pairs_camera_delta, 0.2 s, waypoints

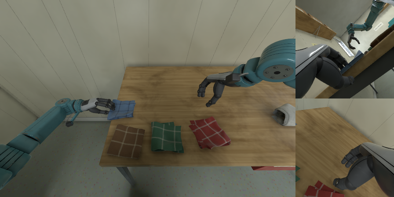R 230 1 428, -17 77 62, -10 -64 76, 44, tips 15 17 124, 21 76 125, 4 76 125. L -190 61 547, 82 37 44, -57 60 56, 26, tips 15 -27 124, 21 -68 125, 4 -68 125. Base. Head 0 45. Camera 1226, 0 -71 -71

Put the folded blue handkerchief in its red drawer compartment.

R: position x=+0 y=+0 z=+0 grip=+1 thumb thumb_x=+0 thumb_y=+0 thumb_z=+0 index index_x=+0 index_y=-1 index_z=+0 middle middle_x=+0 middle_y=+1 middle_z=+0 | L: position x=+1 y=-1 z=-1 rotation rx=+0.0 ry=+0.0 rz=-0.1 grip=-6 thumb thumb_x=+0 thumb_y=-3 thumb_z=+0 index index_x=+0 index_y=+4 index_z=+0 middle middle_x=+0 middle_y=+3 middle_z=+0 | base forward=+0 left=+0 turn_left=+0.0
